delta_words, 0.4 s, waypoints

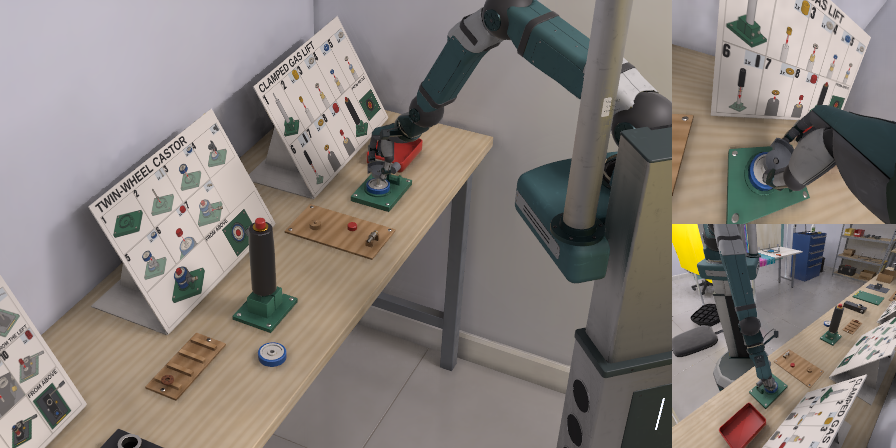R 89 1306 2033, -20 97 -10, -40 1 92, 28, tips 15 16 124, 15 73 125, 7 45 64. Base. Camera 1374, 0 59 81, 100 1 0

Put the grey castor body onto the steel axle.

R left 2 down 20 tipaway 1 ccw 3 tipright 2 close 15t501514498i502486498m500500500 B500500500
